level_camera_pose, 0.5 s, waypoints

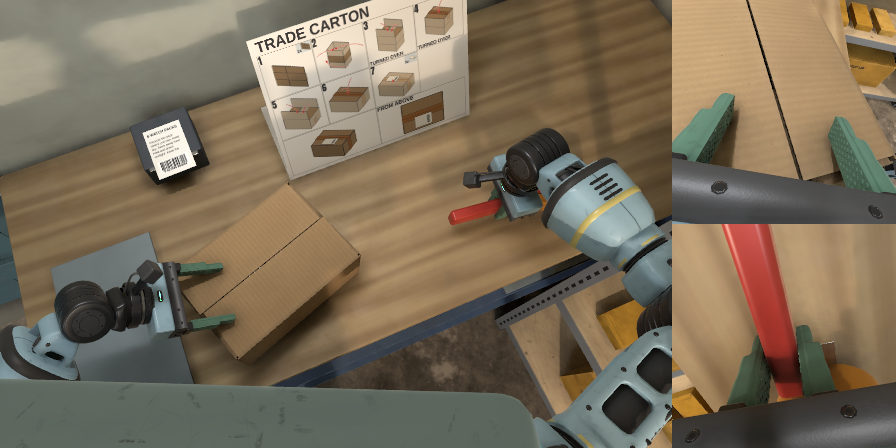R 308 911 368, 0 100 0, -27 0 96, 22. L -200 833 182, 80 55 25, 30 -2 -95, 80. Base. Camera 967, -1 94 34, 100 1 0
R577728342500600500473500596022 L450708295580555525530498405080 B500500500

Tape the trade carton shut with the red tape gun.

R565711347492583555485445582000 L450709295580555524531498405080
